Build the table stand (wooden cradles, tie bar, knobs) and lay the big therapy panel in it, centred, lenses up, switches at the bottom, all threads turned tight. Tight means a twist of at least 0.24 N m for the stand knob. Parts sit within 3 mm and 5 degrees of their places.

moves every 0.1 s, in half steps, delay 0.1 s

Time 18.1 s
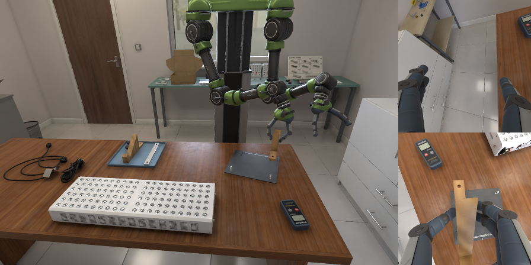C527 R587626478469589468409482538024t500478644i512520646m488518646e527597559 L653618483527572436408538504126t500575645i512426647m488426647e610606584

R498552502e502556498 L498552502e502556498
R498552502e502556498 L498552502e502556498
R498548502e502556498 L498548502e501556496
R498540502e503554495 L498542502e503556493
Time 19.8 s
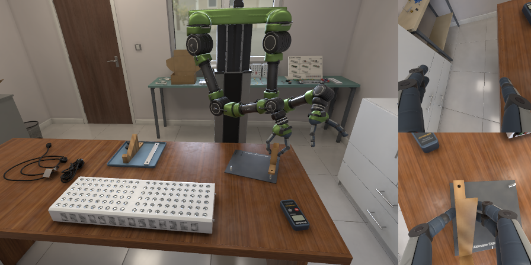C527 R589646480470590468409483537024t500478644i512520646m488518646e527612561 L653630483527572436408538504126t500575645i512426647m488426647e610620583

hold
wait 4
R498504500496500503500
R498510500494500503500
R498514500495500505500
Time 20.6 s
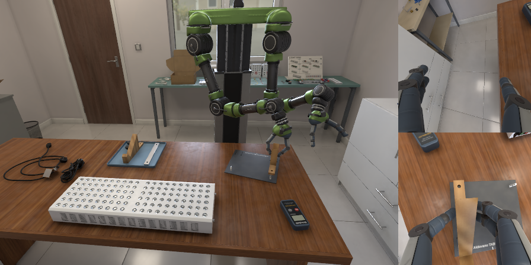C527 R589647480469589467409482537024t500478644i512520646m488518646e527612561 L653630483527572436408538504126t500575645i512426647m488426647e610620583

R498512500
R498510502
R496510503498500500500
R496514503
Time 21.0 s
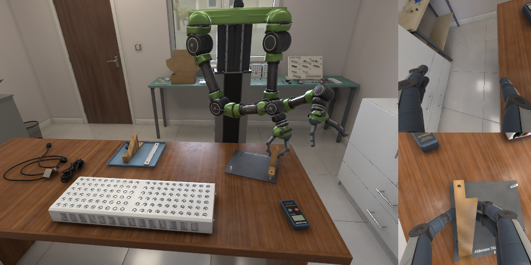C527 R589649480468588465409481538024t500478644i512520646m488518646e527613562 L653630483527572436408538504126t500575645i512426647m488426647e610620583

R496518503
R496522501500498500500
R496524501
R500520500500502500500
